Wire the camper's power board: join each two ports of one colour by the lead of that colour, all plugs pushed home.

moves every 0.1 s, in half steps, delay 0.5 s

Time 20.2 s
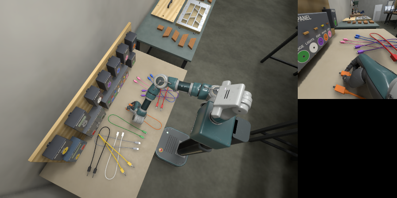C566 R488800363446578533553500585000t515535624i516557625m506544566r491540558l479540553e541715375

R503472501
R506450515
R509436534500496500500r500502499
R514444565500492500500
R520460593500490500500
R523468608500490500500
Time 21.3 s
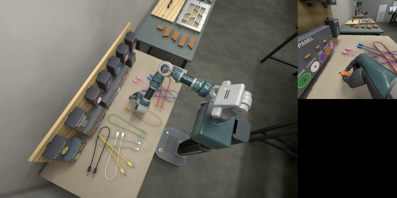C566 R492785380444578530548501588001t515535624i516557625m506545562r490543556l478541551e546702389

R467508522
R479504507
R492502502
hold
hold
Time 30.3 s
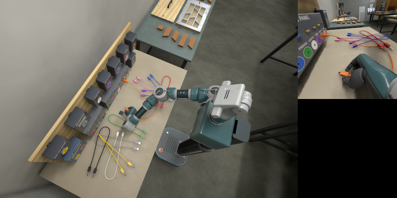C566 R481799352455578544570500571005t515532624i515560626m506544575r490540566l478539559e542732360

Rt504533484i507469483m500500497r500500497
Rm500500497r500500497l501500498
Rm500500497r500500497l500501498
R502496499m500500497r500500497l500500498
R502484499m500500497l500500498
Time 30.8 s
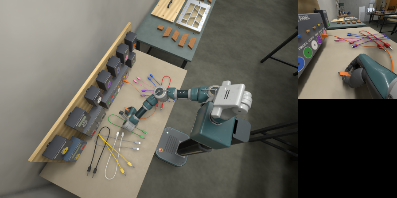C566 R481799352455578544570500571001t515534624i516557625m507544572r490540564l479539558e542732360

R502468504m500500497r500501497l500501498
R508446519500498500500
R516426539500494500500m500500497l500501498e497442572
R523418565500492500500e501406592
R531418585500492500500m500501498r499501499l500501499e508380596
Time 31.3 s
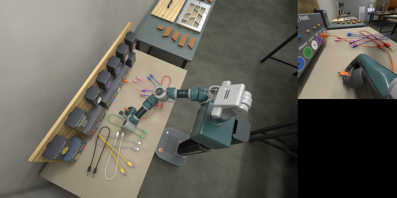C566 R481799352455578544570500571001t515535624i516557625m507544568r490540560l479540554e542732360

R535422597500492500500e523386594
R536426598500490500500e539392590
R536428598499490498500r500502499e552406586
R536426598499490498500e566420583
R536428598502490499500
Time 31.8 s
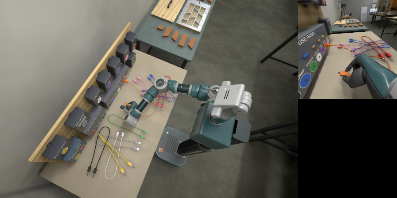C566 R484784361453578542567500574001t515535624i516557625m507544564r490541557l478541551e542719374

R536428598502490499500
R534426598500490500500
R535428597500490500500
R535428597502490499500e607472557
R535428597502490499500
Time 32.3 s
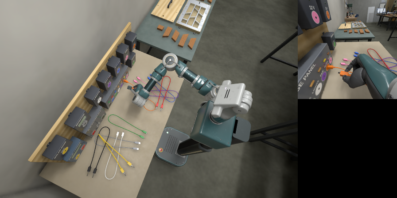C566 R493764388449578537560501580001t515535624i516557625m507545563r490543556l478542551e554691399

R535428597503490501500
R534428598503488501500
R526432597500490500500
R515442592500492500500
R492462574503494501500
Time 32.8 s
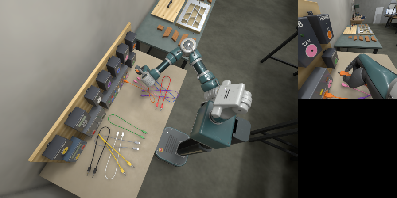C566 R502744415446578532552500586001t515535624i516557625m507545563r490543556l478542551e580679417

R474482554503496501500
R471496531
R480502513500498500500
Re492496497
R500498496
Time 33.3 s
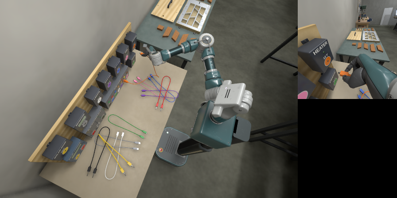C566 R509728440444578527544501590001t515535624i516557625m507545563r490543556l478542551e605676424

hold
hold
hold
hold
hold
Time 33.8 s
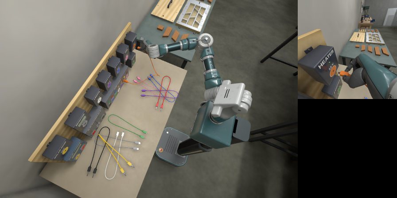C566 R504725451443578525541500591001t515535624i516557625m507545563r490543556l478542551e603676424

hold
hold
hold
hold
hold
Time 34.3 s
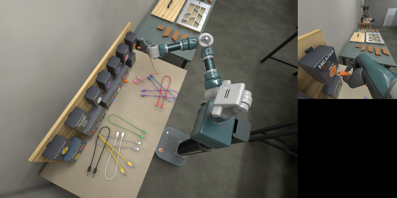C566 R504725451443578525541500591001t515535624i516557625m507545563r490543556l478542551e603675423

hold
R501498497
R493494499500504500500
R487492500501506502500
R485494501501506502500
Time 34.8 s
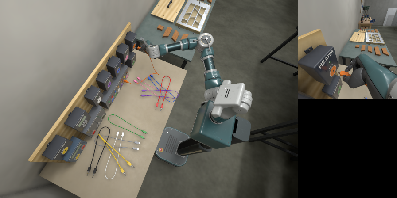C566 R504725451443578525541500591001t515535624i516557625m507545563r490543556l478542551e603675423

R488496499
R491496500
R492496502
R491496500
R491498500
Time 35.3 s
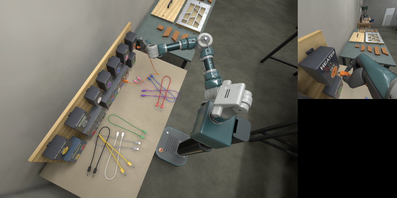C566 R503724451443578526542500591001t515535624i516557625m507545563r490543556l478542551e600675423

R495498498
Rt506532485
hold
hold
R493500495501504502500t507537481i508464479
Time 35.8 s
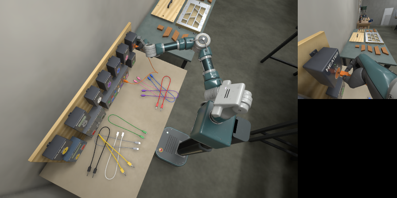C566 R499724453443577528544500590001t515535624i516557625m507545563r490543556l478542551e597675422

R487500493501508502500t507540477i509461475
R483500493501508502500
R481502494501504502500i509460474
R484502495501502502500i510459473
hold
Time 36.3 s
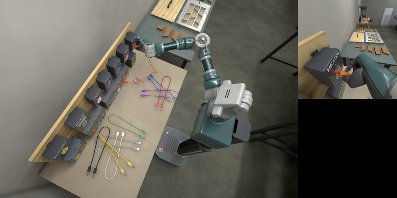C566 R499724453443577528544500590001t515535624i516557625m507545563r490543556l478542551e596675422

Rt508536480i510456472
hold
hold
hold
R482500496
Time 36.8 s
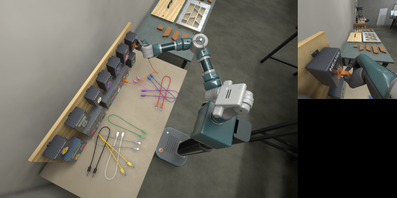C566 R497724452444577532550500587000t514538622i516560626m507545563r490543556l478542551e592675421

R477502494
R471502493t508533482i511454471
R468504492t507534480i510454473
hold
Rt507530481i511451471
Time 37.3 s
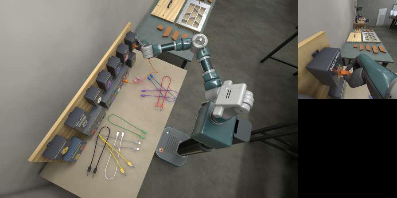C566 R497724452444577532550500587000t514539622i515561626m507545563r490543556l478542551e591675420

R483502493
hold
Rt508526484
hold
hold
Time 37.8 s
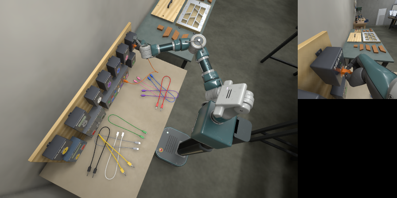C566 R495724452445577533551500586000t513546620i514567626m507545563r490543556l478542551e589675419

R496500497t505516492i506465487
R507498501t501503499i501493499
R507498501t500500499i500501500
R504498498t499500499i499503500
R508486494t500499499i500502499
R519476490500502500500t500498500i500502500
R542474473500514500500t501490502i500502499m500499503r500498502l500499502
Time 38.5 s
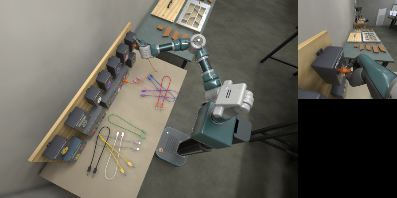C566 R494724452445577533551500586000t512547619i514569626m507545563r490543556l478542551e589675420

R561484457500528500500t502487504i501500500m500499506r500499504l500499503
R570512445500542500500t502487504i500496499r500498507l501498506e494494497
R572542439500552500500t502491503i501495500m499500506l500499504
R568558439499558498500m500500502r500500504l500500503
R563564440499560498500t501497501m500500502r500500502l500500502e453516489
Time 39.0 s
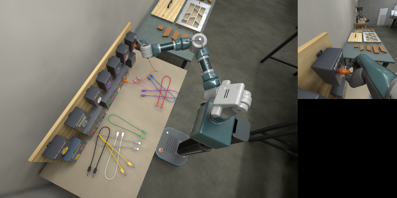C566 R496722451444577532550500587000t512544619i514572626m507545563r490543556l478542551e592674421

R559564440499560498500i500498499m500500502r500500502e446500479
R554562440499562498500r500500502e442490472
R551560442497564499500t500499500m500500502r500500502l501500501e442500472
R544560443497564499500m500500502r500499501e449514477
R543560444497564499500r500499501e456522480
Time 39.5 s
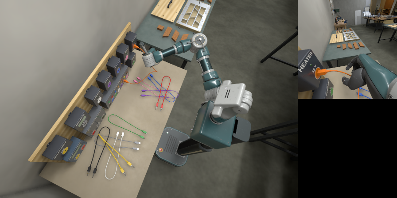C566 R515727439461576551579500561013t514529624i515569626m506544570r490541563l478540557e590674420

R541560445500566500500l500499501
R537556446500566500500m500500501
R536552449497566499500
R532544454498566501500
R526536459498568501500
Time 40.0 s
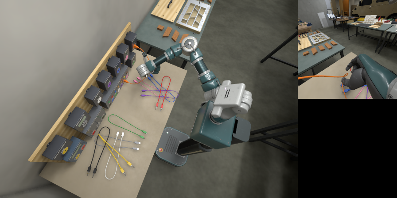C566 R529742426491577563599500514013t515527624i515567625m506544572r490541566l478540559e576674414

R518526461498568501500
R514518466498568501500
R509510470500564500500e520512512
R508506476500560500500
R505502479500550500500
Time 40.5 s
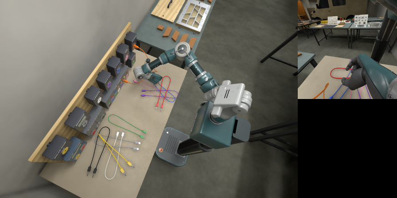C566 R541758410532577555586500449014t515526624i515567625m507544574r490540566l478539560e571685413

R505502484498540501500
R505500488499528503500e525512514
R503500492501516502500e515510508
hold
hold
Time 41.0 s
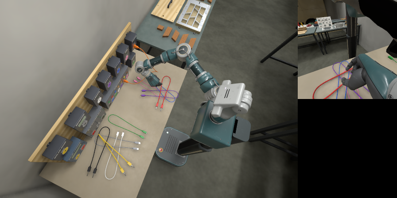C566 R545763401558577526541500409014t515526624i515567625m507544574r490540566l478539560e576690416

R503498496500500500500
hold
hold
B501505504
B502515512
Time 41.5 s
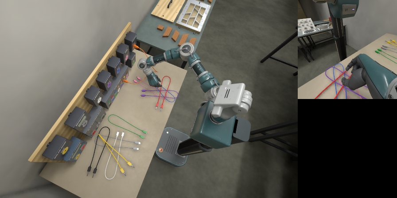C566 R546764398562577512519500402014t515526624i515567625m507544574r490540566l478539560e581692419

B504527522
B505537530
B506545537
B506553543
B507559548
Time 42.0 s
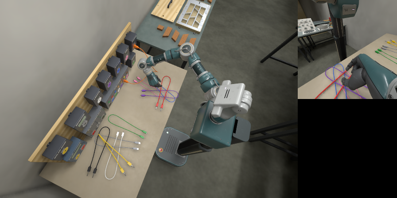C566 R546764398562577512519500402014t515526624i515567625m507544574r490540566l478539560e580692418

B507563551
R501498497 B507565553
B507567554
B507566554
B506563552
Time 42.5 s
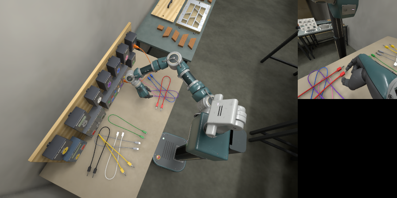C566 R524764370560577520531500405014t515526624i515567625m507544574r490540566l478539560e555692395

B506558548
B506553543
B506546537
B505537530
B504527522
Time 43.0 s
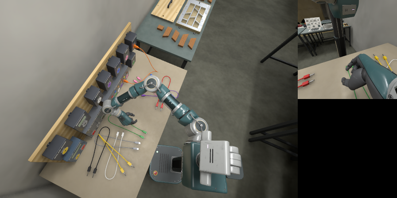C566 R494763319555577531549500413014t515526624i515567625m507544574r490540566l478539560e521692350

B503516514
hold
hold
hold
hold
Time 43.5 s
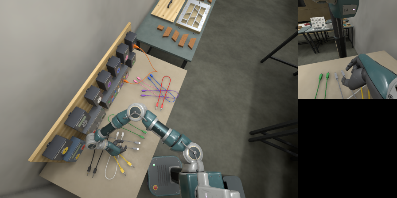C566 R479763276550577540562500422014t515526624i515567625m507544574r490540566l478539560e501692311

hold
hold
hold
hold
hold
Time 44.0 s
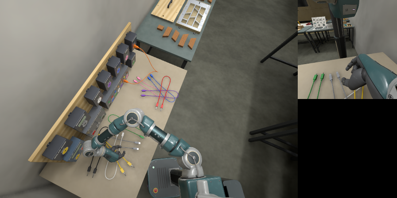C566 R478764271549577540564500423014t515526624i515567625m507544574r490540566l478539560e498692305

R502504496500506500500
R502510492500516500500
R502518490500530500500
R504528488500542500500
R504536484500552500500
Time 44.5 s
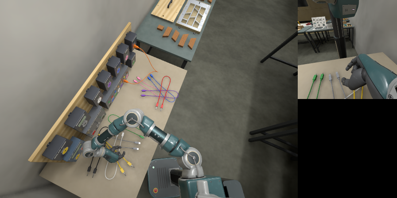C566 R478763270549577541564500423014t515526624i515567625m507544574r490540566l478539560e498692305

R504540482500560502500
R504542482500562502500
R506542482498562502500
R506542482498562502500
R506542482500562502500
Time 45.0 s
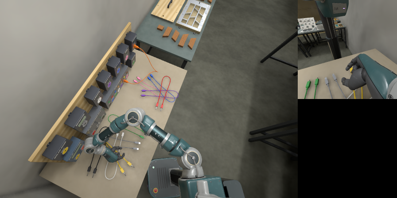C566 R478767268555577532551500414014t515526624i515567625m507544574r490540566l478539560e500695307

R508540482500560502500
R508536482500556502500
R506530486500548502500e536504525
R506524488500536500500
R504516490500524500500
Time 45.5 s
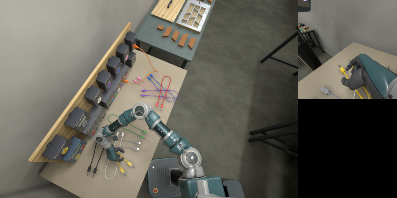C566 R479779262563577495492500400014t515526624i515567625m507544574r490540566l478539560e510701318

R504510494500514502500
R504502496500508502500
hold
hold
hold
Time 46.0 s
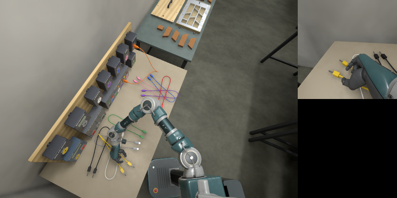C566 R480788257554578467447501415014t515526624i515567625m507544574r490540566l478539560e521703326

R508502494
R516506490
R526512484
R532516481500502500500
R532522481
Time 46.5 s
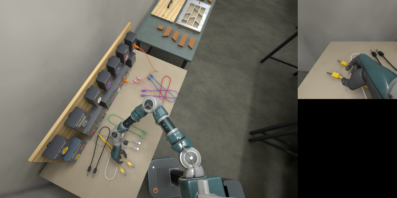C566 R480790256551578463441500419014t515526624i515567625m507544574r490540566l478539560e523703327

R528526483
R522526484
R514524488
R508518492
R506510496
